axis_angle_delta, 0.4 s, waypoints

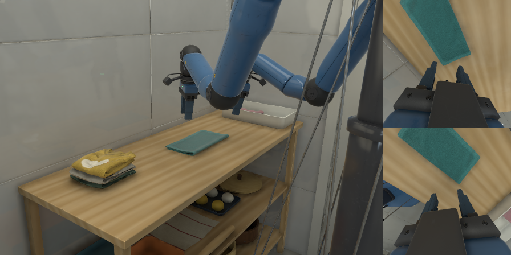R 572 -90 149, 17 11 -98, 95 -27 13, 50. L 599 113 149, 10 1 -99, -96 26 -10, 50. Base. Camera -567 768 526, 82 -48 -31, -50 -87 2

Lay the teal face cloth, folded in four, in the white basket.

right position: 0.9 4.6 0.3; rotation: 0.24 -0.04 -0.97 27.4
left position: 5.0 -3.1 0.3; rotation: 0.13 0.05 -0.99 26.1
base: 0.0 0.0 0.0
